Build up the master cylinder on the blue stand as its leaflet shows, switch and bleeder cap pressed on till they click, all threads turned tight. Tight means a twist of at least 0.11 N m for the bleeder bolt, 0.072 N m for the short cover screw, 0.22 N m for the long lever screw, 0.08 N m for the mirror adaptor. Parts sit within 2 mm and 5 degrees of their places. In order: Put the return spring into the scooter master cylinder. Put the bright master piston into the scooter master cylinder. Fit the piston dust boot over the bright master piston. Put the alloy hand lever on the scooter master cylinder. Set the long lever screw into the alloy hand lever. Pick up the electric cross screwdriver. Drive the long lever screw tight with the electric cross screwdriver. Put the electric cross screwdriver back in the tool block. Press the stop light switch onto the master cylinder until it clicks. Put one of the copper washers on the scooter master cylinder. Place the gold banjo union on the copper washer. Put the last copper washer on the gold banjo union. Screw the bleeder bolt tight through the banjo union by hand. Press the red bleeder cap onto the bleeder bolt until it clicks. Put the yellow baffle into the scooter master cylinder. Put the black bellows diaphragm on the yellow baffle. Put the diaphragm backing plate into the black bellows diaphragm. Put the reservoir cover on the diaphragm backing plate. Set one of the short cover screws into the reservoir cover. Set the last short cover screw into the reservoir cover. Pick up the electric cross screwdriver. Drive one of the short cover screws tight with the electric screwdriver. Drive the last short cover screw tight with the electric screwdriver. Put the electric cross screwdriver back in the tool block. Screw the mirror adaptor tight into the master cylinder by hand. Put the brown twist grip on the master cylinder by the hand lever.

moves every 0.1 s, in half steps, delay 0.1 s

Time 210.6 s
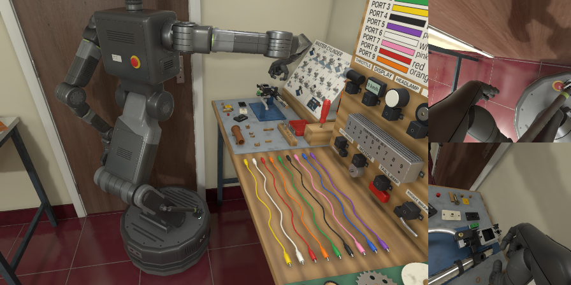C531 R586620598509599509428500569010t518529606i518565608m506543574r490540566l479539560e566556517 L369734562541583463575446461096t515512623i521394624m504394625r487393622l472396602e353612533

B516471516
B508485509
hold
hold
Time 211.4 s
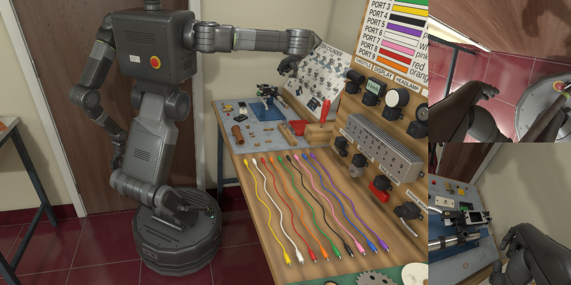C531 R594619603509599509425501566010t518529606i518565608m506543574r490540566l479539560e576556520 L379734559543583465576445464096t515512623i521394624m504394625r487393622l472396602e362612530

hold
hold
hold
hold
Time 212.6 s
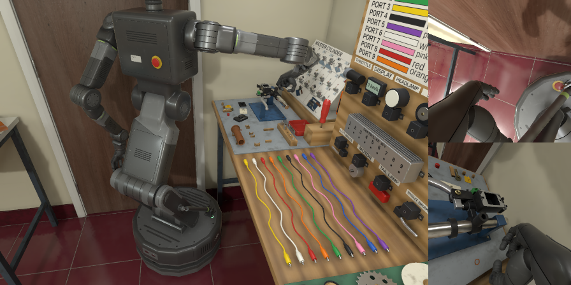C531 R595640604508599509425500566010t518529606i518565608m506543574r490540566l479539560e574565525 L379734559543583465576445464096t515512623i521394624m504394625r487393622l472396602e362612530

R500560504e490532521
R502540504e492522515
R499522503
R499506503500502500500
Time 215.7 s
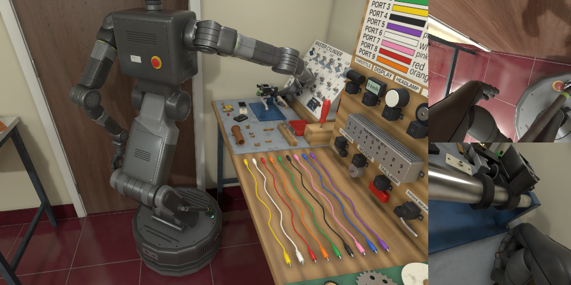C531 R595661604508599509425500567002t518534607i519558608m506543574r490540566l479539560e570577534 L379734559543583465576445464096t515512623i521394624m504394625r487393622l472396602e362612530

Rt500502498i500497499m500500497r500500497l500500497
Rl501500497
Rt500503499i500496499m500500497r500500497
Rm500500497r500500497l501501498
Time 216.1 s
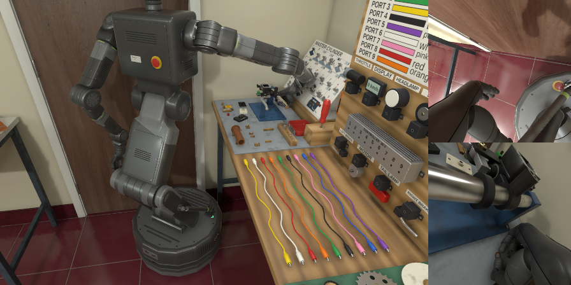C531 R595661604508599509425500567002t518534606i518558607m506543571r490540563l479539557e570577534 L379734559543583465576445464096t515512623i521394624m504394625r487393622l472396602e362612530

Rm500500497l500500498
Rt501504498i501496499m500500497r500500497l500500498
R500496500m500500497l500500498
R500486500
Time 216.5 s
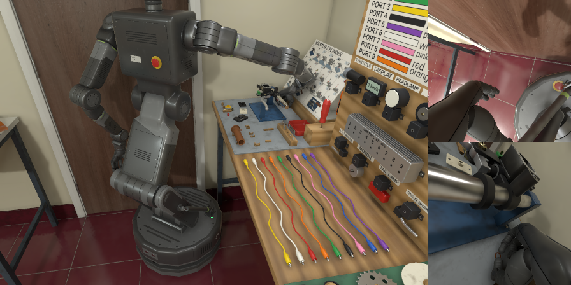C531 R595661604508599509425500567002t518534606i519558608m506543567r490540560l479539554e570577533 L379734559543583465576445464096t515512623i521394624m504394625r487393622l472396602e362612530

R500474500t500504498m500501498r500501498l500501499
R499462503
R499450503
R497436504m500500499r500501499l500501499e513460478
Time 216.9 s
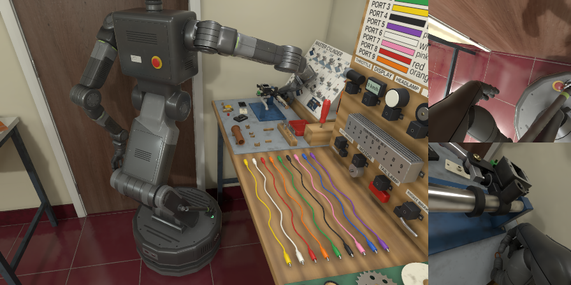C531 R595655604508599509425500567003t518534606i519558608m506544565r490541558l478540553e572573530 L379734559543583465576445464096t515512623i521394624m504394625r487393622l472396602e362612530

R499424503e514454475
R499418503e512454474
R499420503e508462476
R499420503e507464479
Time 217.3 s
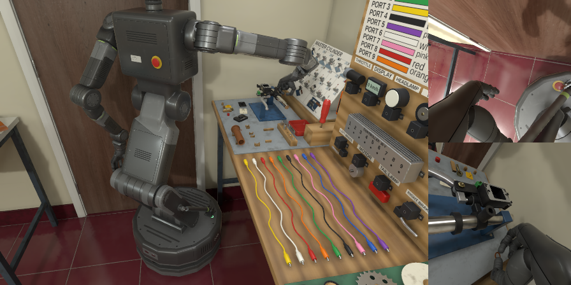C531 R595639604509599509425500567002t518534606i519558608m506544564r490542557l478541552e574564525 L379734559543583465576445464096t515512623i521394624m504394625r487393622l472396602e362612530

R489432505499514503500e506466468
R473448513497538504500
R458462519497558504500
R453468521497568504500
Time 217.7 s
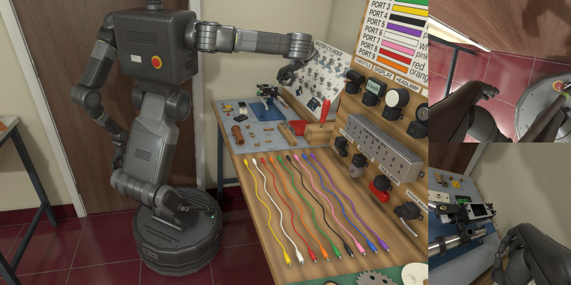C531 R592629605509599507437500577002t518534606i519558608m506544564r490542557l478541552e575559520 L379734559543583465576445464096t515512623i521394624m504394625r487393622l472396602e362612530

R453474521499570503500e500462460
R458478519499566503500e500464473
R460482518501560502500e500470487
R463486516499558503500e499484494
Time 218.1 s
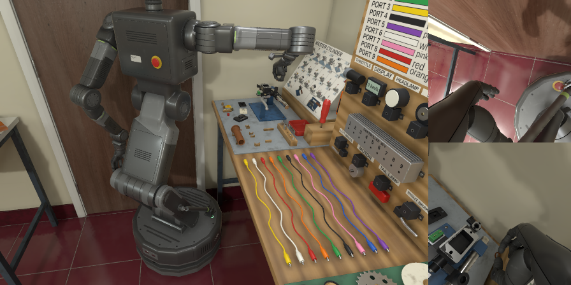C531 R582624608509600502481500598002t518534606i519558608m506544564r490542557l478541552e576552512 L379734559543583465576445464096t515512623i521394624m504394625r487393622l472396602e362612530

R463488516499556503500e499494498
R464490518500556500500e499514507
R462496519499560498500e501524520
R457504521498572496500t500503499i500495497e502528539
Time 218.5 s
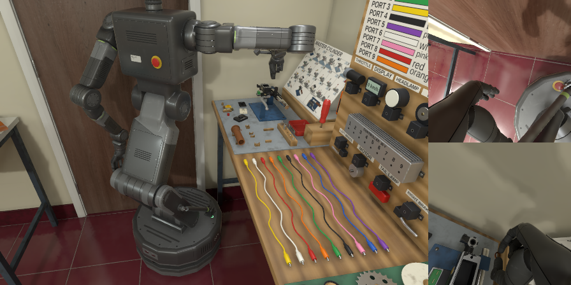C531 R575622611509600498518500598002t518534606i519558608m506544564r490542557l478541552e576553513 L379734559543583465576445464096t515512623i521394624m504394625r487393622l472396602e362612530

R453520523498574496500e500528567
R456536524500568496500
R465548520500552496500
R477544512501534497500
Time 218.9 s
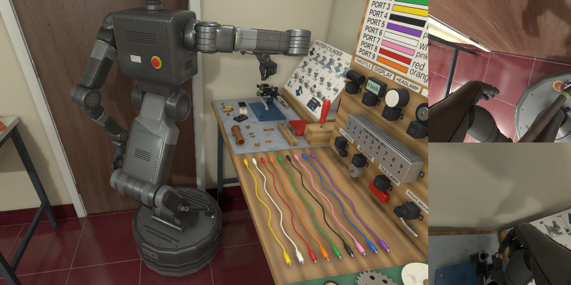C531 R567627614509599494556500583003t518533607i518557608m506544564r490542557l478541552e576557523 L379734559543583464576445464096t515512623i521394624m504394625r487393622l472396602e362612530

R487530506499518498500
hold
hold
hold
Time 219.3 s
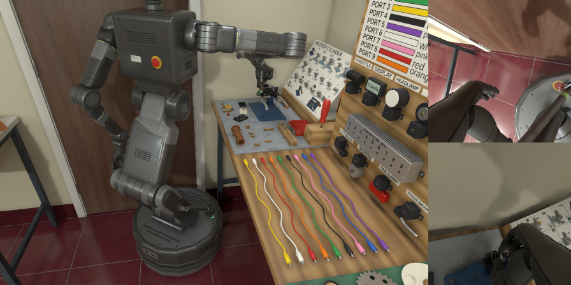C531 R565632614509599493565499576003t518533607i518557608m506544564r490542557l478541552e575561530 L379734559543583465576445464096t515512623i521394624m504394625r487393622l472396602e362612530

hold
R502504504498500501500
R504508503496500502500
R504512503
R501510502
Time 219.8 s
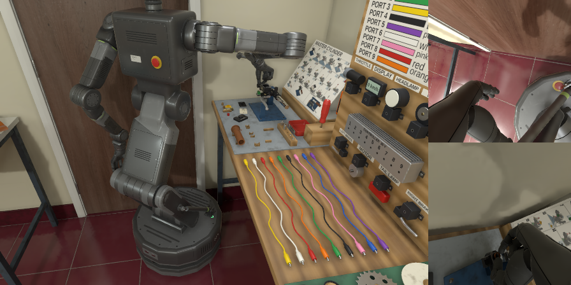C531 R565633615509599492565501576003t518533607i518557608m506544564r490542557l478541552e574561530 L379734559543583464576445464096t515512623i521394624m504394625r487393622l472396602e362612530

hold
hold
hold
hold
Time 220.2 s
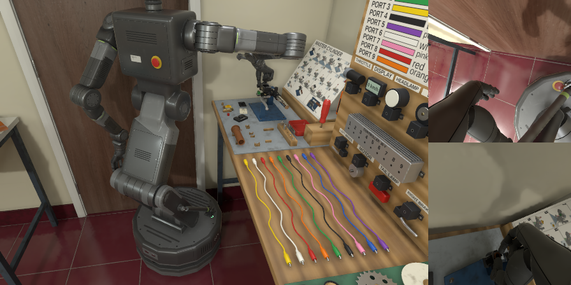C531 R565634615509599492565501576003t518533607i518557607m506544564r490542557l478541552e574562530 L379734559543583465576445464096t515512623i521394624m504394625r487393622l472396602e362612530

hold
R500502500
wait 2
Rt500502499i500498499
Rt499500500i500499500
Rt500499500i500501500
